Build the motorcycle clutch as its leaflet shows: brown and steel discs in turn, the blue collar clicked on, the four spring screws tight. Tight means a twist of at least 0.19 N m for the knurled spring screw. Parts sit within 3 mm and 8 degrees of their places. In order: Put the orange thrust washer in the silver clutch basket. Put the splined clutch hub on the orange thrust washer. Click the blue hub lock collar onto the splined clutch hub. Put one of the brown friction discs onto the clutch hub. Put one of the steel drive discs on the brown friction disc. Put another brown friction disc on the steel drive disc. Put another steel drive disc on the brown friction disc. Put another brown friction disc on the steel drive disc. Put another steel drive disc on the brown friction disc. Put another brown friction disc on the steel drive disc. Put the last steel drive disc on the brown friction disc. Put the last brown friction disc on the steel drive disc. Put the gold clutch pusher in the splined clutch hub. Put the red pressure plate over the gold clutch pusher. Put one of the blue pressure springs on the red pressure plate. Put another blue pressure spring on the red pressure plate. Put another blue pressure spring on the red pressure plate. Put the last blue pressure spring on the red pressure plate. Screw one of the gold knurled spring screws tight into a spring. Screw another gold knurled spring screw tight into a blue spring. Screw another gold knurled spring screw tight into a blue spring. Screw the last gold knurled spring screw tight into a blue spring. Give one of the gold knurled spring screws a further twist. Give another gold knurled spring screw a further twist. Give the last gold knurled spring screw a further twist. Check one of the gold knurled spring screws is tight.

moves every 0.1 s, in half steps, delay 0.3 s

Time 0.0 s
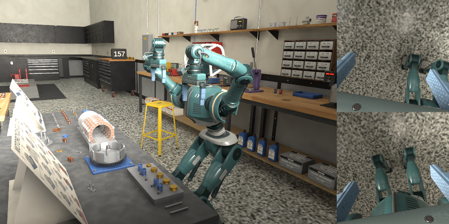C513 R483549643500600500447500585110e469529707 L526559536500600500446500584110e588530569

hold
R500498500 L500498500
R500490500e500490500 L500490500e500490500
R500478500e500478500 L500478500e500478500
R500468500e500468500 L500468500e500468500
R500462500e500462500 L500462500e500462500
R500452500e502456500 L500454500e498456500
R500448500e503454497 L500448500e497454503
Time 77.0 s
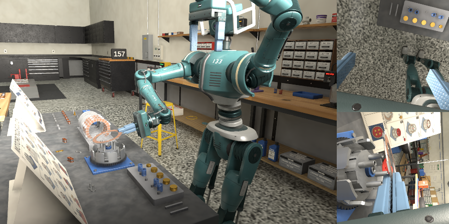C513 R446587516413522455481402489002e465541600 L523502441500600500454500589110e588473468

R500518500502500498500e503502493
R500532500
R498538500
R500538500
R500530500
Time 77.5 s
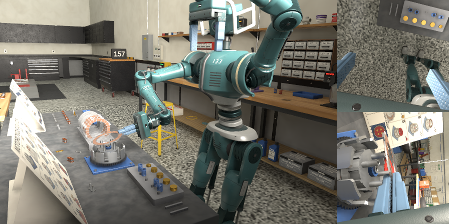C513 R446591516414523455480403488002e466542600 L523502441500600500454500589110e588473468

R502520500
R502514500
R500506500
hold
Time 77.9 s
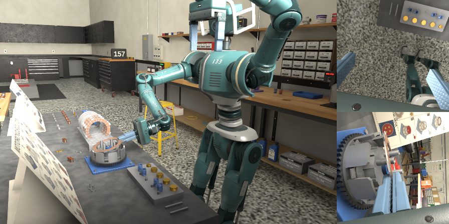C513 R446597516414523455480403489002e467546599 L523502441500600500454500589110e588473468

hold
R500500500500500500515
R500500500500500500511
hold
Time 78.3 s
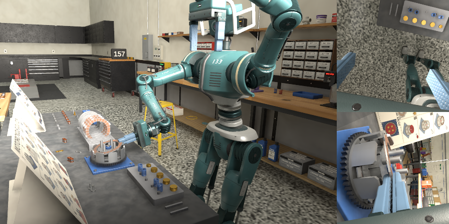C513 R446599516414523455480403488002e467547599 L523502441500600500454500589110e588473468

hold
R505498503
R516496509
R525494513
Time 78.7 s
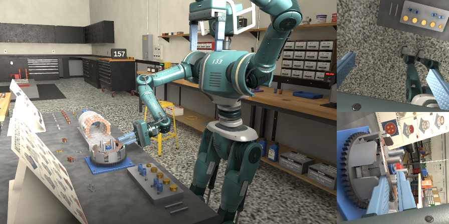C513 R446598516414523455480403488013e467546599 L523502441500600500454500589110e588473468

R528494514
R521494512e498494500
hold
hold
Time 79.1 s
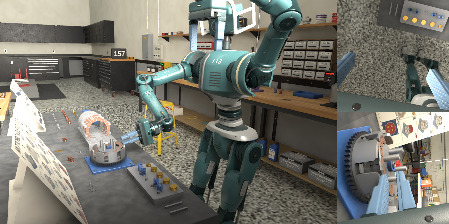C513 R451597518414523455480403488013e467547600 L523502441500600500454500589110e588473468

hold
hold
R508494506
R510486518497500497500
R496478548489504486500
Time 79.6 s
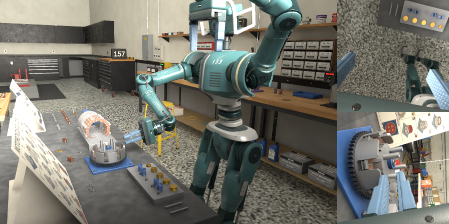C513 R452597519414523455480403488013e467546599 L523502441500600500454500589110e588473468

R480474576478508476509e471480582
R466476596471512470500e470476611
R459476601467514464500e479478628
R457480602467518462500e491480633
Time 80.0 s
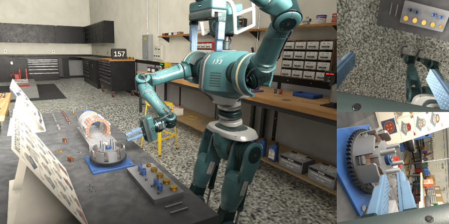C513 R451593528415528456470405497013e463543610 L523502441500600500454500589110e588473468

R458482597465520463500e504484630
R457486594465522461500e516484626
R455488592467522460500e526478623
R455490590467524462500e533476611
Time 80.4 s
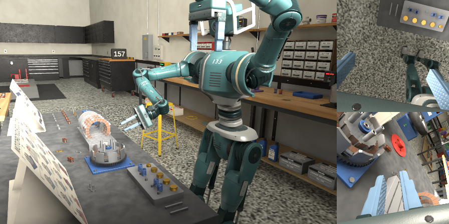C513 R444589547418538458450416521022e460539637 L523502441500600500454500589110e588473468

R455492590469526464500
R453494591469528464500
R451494591469528464500
R447498592471530463500
